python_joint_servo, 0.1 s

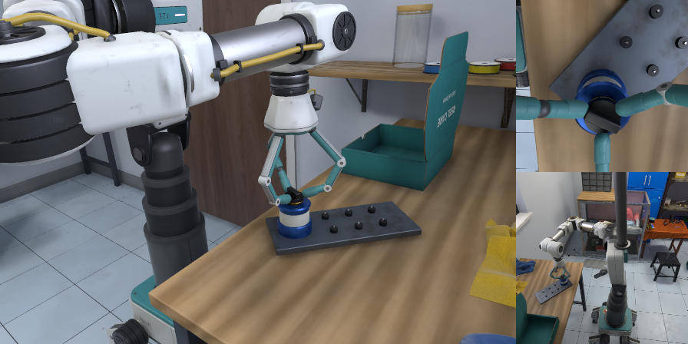R joints 85 37 -83 116 -98 94 -71, 418 -57 59, 1 0 -100, 86 -51 0, 28, tips 0 -20 167, 19 10 167, -17 10 167. Torso joints 262. Camera 727 -548 379, -57 72 -39, 80 59 -6
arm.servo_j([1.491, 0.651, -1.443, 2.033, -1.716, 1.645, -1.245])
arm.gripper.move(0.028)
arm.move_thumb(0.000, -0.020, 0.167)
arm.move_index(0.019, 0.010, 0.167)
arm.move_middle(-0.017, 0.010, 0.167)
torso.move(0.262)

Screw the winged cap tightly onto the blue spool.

arm.servo_j([1.473, 0.647, -1.422, 2.023, -1.717, 1.662, -0.640])
arm.gripper.move(0.013)
arm.move_thumb(0.000, -0.008, 0.161)
arm.move_index(0.004, 0.003, 0.159)
arm.move_middle(-0.004, 0.003, 0.159)
